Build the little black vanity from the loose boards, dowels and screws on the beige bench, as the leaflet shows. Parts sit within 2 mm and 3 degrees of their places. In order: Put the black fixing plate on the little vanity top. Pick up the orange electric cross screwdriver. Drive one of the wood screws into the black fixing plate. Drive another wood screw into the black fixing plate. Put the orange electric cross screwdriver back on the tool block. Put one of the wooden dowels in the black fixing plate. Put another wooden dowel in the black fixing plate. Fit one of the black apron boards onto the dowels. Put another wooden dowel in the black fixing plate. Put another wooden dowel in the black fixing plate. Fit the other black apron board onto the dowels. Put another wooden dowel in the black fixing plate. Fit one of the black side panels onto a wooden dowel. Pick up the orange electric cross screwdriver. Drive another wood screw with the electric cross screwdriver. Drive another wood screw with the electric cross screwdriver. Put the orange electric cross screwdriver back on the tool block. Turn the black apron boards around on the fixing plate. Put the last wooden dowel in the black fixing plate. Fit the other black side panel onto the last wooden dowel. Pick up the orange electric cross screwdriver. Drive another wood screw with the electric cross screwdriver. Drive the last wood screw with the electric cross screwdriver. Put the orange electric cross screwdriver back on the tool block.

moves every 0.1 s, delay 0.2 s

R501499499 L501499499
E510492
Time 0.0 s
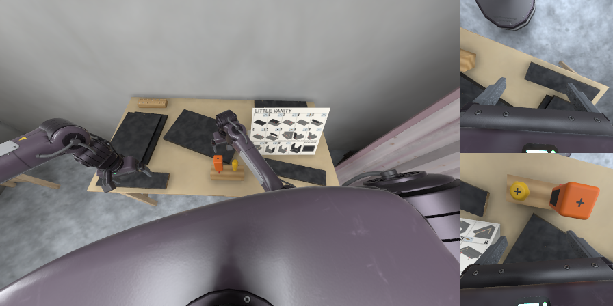C563 R501674348500600500403500475110e547623270 L408652302500600500403500475110e376555242 E485562

E531476
E552459
E558454
E543465
hold
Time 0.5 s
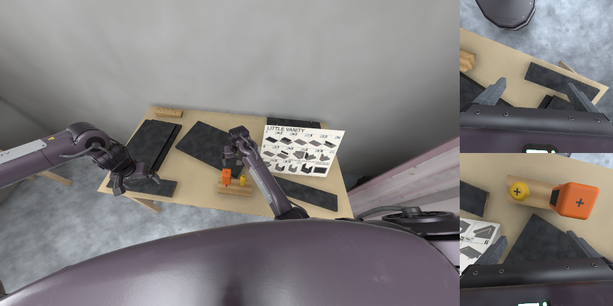C556 R517676346500600500401500489110e551625262 L419654313500600500401500489110e378557259 E493555

hold
hold
hold
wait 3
R501498502501499500500
R499494510505497499500
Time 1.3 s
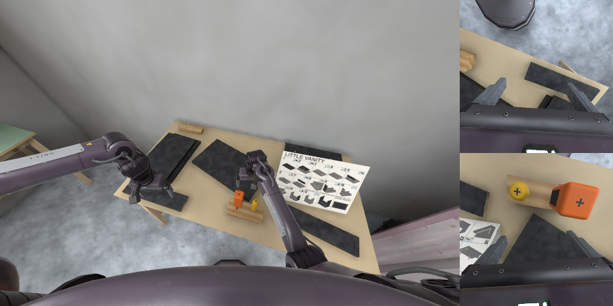C551 R530677343500600500400500501110e554626255 L429656321500600500400500501110e382559272 E500550

R496489521509494497500
R493482532514490496500
R489476541518486495500
R483470546521482495500
R478465548523478494500e520486530
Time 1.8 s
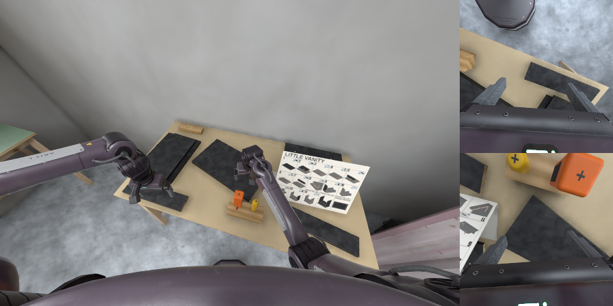C551 R527671354504599517401506489110e557625259 L429656321500600500400500501110e382559272 E500550

R473463545524475494500e525481534
R470464539523472494500e526477534
R470470530520469494500e526474534
R475479520515468493500e528469533
R486490509510468491500e529465531
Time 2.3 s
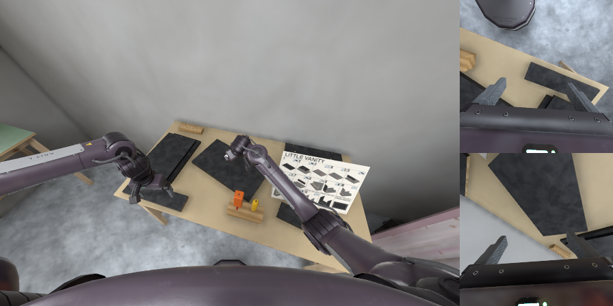C551 R513653379498582557417530453110e569617275 L429656321500600500400500501110e382559271 E500550

R501502499504470490500e530462527
R519513491497473490500e530459524
R538519485490478489500e528458519
R556521481486484488500e526457515
R569518477483489488500e525458510
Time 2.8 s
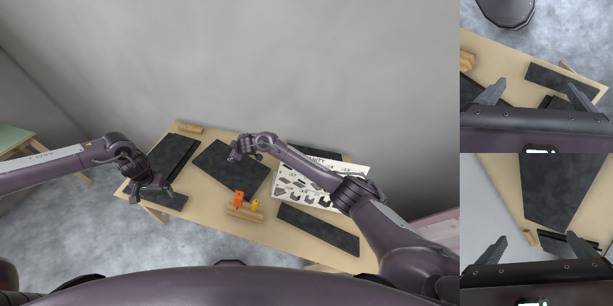C551 R512653381479579557461546421110e586597290 L429656321500600500400500501110e382559271 E500550

R578513473480495489500e523461505
R581507470479501491500e521465501
R578502468480504492500e518468499
R571497468482506493500e515472498
R560493470485508494500e511477498
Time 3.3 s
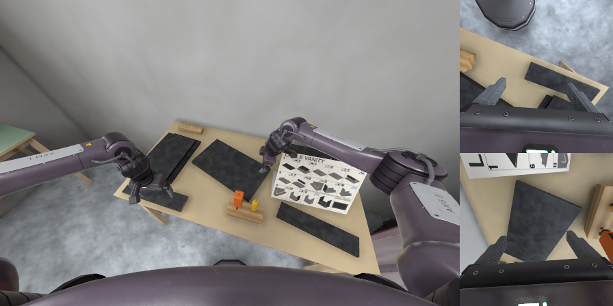C551 R551661367490597524477522405110e601576293 L428656321500600500400500501110e381559271 E500550

R548492474487508495500e507482498
R535493479490507497500e504488499
R521495486494504498500e502493499
R509497493497502499500
R503499496
